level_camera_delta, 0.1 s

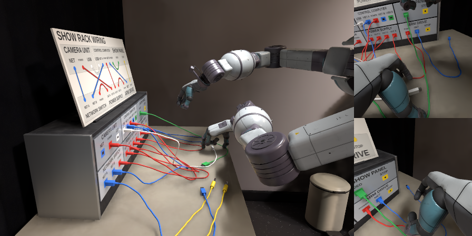R 14 274 1211, -45 88 -13, -28 0 96, 21, tips 24 29 133, 25 87 135, 9 54 92. L 175 452 1133, -12 92 37, 99 7 14, 62, tips 23 2 152, 21 -106 155, 8 -54 93. Base. Camera 1275, 0 26 97, 100 1 0

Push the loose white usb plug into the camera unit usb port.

R500500500500500500501t500500500i500499500m500500500 L501491498499500502495t497492501i500504496m500500500 B500500500
